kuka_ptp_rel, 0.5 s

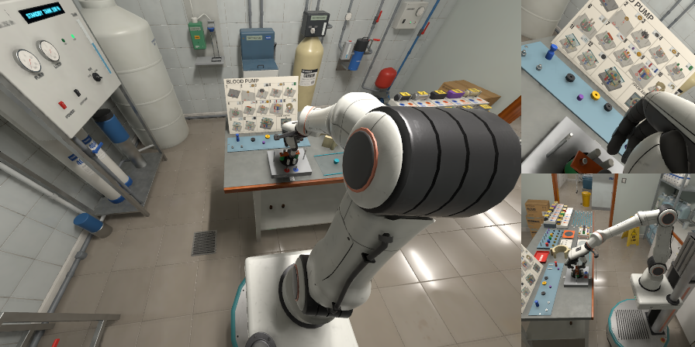R joints 10 3 121 14 20 -36, 619 -56 99, 5 -7 -100, 100 7 5, 11, tips 24 44 154, 25 91 156, 9 62 105, -14 57 93, -30 55 84. Torso joints 460. Base. Camera 17 148 671, 63 -7 -77, -11 -99 0

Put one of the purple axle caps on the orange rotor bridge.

PTP_REL {A1 6.64, A2 11.83, A3 -14.01, A4 17.37, A5 16.19, A6 -41.44}
GRIP(9.7)
SET_thumb({thumb_x 0.1, thumb_y 0.1, thumb_z 0.1})
SET_index({index_x 0.2, index_y -0.6, index_z 0.9})
SET_middle({middle_x -0.2, middle_y 0.2, middle_z -0.3})
SET_ring({ring_x -0.1, ring_y 0.1, ring_z -0.3})
SET_little({little_x -0.5, little_y 1.1, little_z -0.6})
